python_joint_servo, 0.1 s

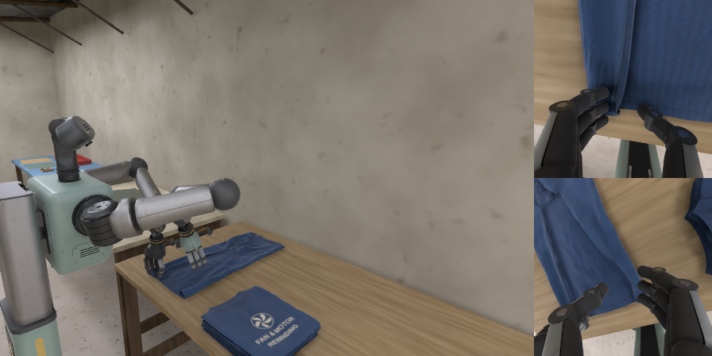R joints 106 39 -108 136 -72 -16 -65, 441 -130 142, 32 9 -94, -32 -93 -19, 42, tips 0 -30 144, 23 29 146, 0 29 147, -23 29 146. L joints 97 15 -118 120 -71 -5 -78, 369 92 30, -1 13 -99, 0 -99 -13, 41, tips 0 30 145, 23 -29 147, 0 -29 146, -23 -28 147. Torso joints 722. Base. Camera -251 -1200 804, 70 68 -24, 70 -72 1
right.servo_j([1.847, 0.672, -1.886, 2.366, -1.262, -0.282, -1.127])
right.gripper.move(0.042)
right.move_thumb(0.000, -0.030, 0.144)
right.move_index(0.023, 0.029, 0.146)
right.move_middle(0.000, 0.029, 0.147)
right.move_ring(-0.023, 0.029, 0.146)
left.servo_j([1.692, 0.270, -2.059, 2.098, -1.237, -0.082, -1.360])
left.gripper.move(0.041)
left.move_thumb(0.000, 0.030, 0.145)
left.move_index(0.023, -0.029, 0.147)
left.move_middle(0.000, -0.029, 0.146)
left.move_ring(-0.023, -0.028, 0.147)
torso.move(0.722)
base.move(0.000, 0.000, 0.000)

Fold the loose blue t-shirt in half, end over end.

right.servo_j([1.880, 0.639, -1.930, 2.362, -1.243, -0.259, -1.014])
right.move_thumb(0.000, -0.031, 0.144)
right.move_middle(0.000, 0.028, 0.147)
left.servo_j([1.702, 0.264, -2.047, 2.100, -1.244, -0.068, -1.352])
left.gripper.move(0.042)
left.move_middle(0.000, -0.030, 0.147)
left.move_ring(-0.023, -0.029, 0.147)
torso.move(0.721)
